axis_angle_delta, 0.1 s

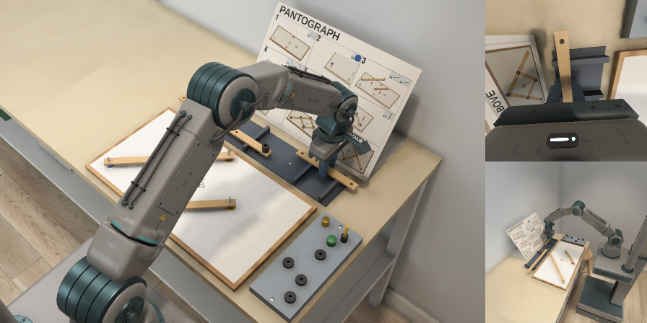R 681 -36 831, 0 0 -100, -100 3 0, 19. Camera -96 -452 1853, 49 44 -76, 65 -76 -2

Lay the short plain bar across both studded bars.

position: 0.0 0.0 1.3; gripper: 0.9
